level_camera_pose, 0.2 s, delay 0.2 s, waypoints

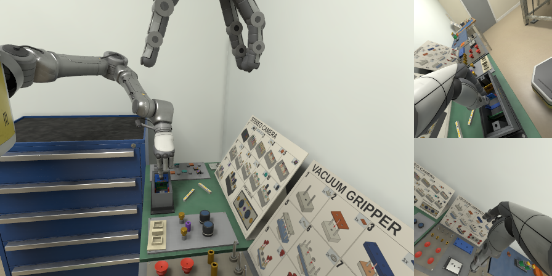R -10 11 341, 0 100 0, 98 0 19, 104, tips 9 -10 133, 25 112 135, 7 113 135, -11 113 131. L -145 427 829, 0 100 0, -27 0 96, 0, tips 17 -42 135, 18 -55 135, 7 -48 70, -11 -45 63. Base. Camera 509, 1 32 95, 100 -4 0
R497503335500600500598500519104t500500500i500500500m500500500r500500500 L464607457500600500473500596000t500500500i500500500m500500500r500500500 B500500500

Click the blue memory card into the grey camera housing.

R498503335500600500598500519104 L464609457500600500474500597000t501491497i500504499r500501501 B501500500
